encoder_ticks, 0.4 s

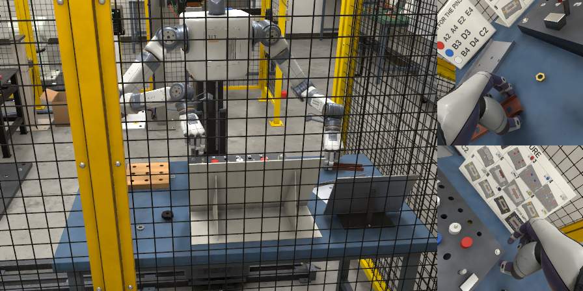R joints 22 46 -34 125 29 -81 40, 486 -206 158, 0 -1 -100, 99 15 0, 21, tips 16 21 124, 15 72 126, 6 43 74, -10 41 66, -22 39 60. L joints -5 36 0 100 48 -58 -20, 476 347 15, 0 0 -100, -92 39 0, 42, tips 15 -19 124, 24 -76 125, 7 -75 125, -10 -40 66, -22 -39 60. Torso joints 804. Base. Camera 2035 -586 910, -87 26 -42, 29 96 0
2294,2567,1665,3470,2377,1132,2500,21,16,21,124,15,72,126,6,43,74,-10,41,66,-22,39,60,1991,2453,2050,3189,2592,1386,1816,42,15,-19,124,24,-76,125,7,-75,125,-10,-40,66,-22,-39,60,804,0,0,2048

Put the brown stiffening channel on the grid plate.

2294,2567,1665,3470,2376,1132,2500,21,16,21,124,16,72,126,6,43,74,-10,41,65,-21,39,59,1991,2453,2050,3189,2592,1385,1817,30,15,-25,124,24,-68,125,7,-68,125,-10,-40,66,-22,-39,60,804,0,0,2048
